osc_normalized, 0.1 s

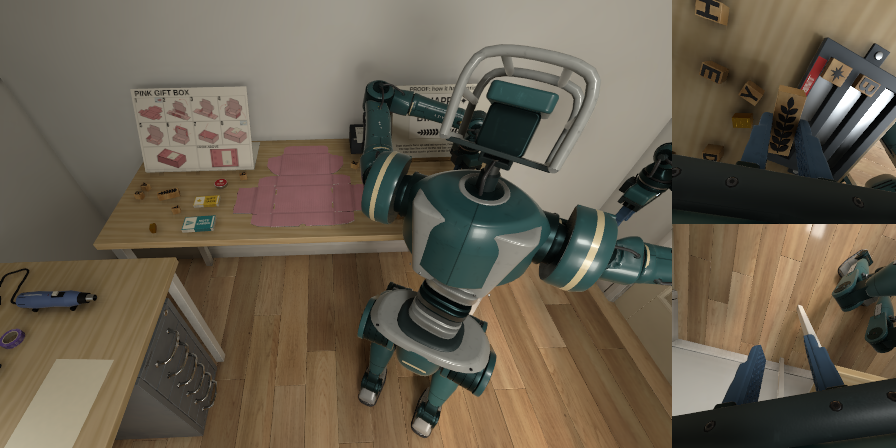R 341 -359 147, 1 0 -100, -86 50 0, 42. L 398 78 80, 0 1 -100, -73 -69 -1, 25. Base. Camera -581 16 801, 60 33 -72, 47 -88 -1

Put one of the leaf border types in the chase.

[0.000, 0.000, 0.000, 0.000, 0.000, 0.000, 0.23, -0.108, -0.125, -0.001, -0.012, -0.005, -0.070, 0.65, 0.000, 0.000, 0.000]
